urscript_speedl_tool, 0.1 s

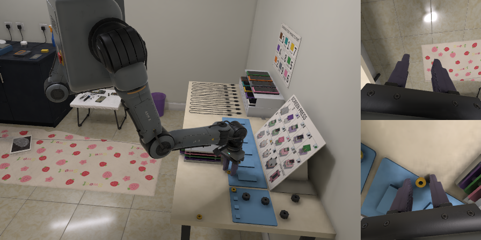R 248 808 919, 0 100 0, -63 0 77, 34. L -217 675 1258, 2 100 0, -93 2 36, 44. Base. Camera 828, 2 52 86, 100 -3 0

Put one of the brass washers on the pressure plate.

speedl(in_tool([0.003, -0.001, 0.010, 0.00, 0.00, 0.00]), a=5) # right
rq_move(162) # right
speedl(in_tool([0.000, 0.000, 0.000, 0.00, 0.00, 0.00]), a=5) # left
rq_move(136) # left
set_base([0.000, 0.000, 0.00])
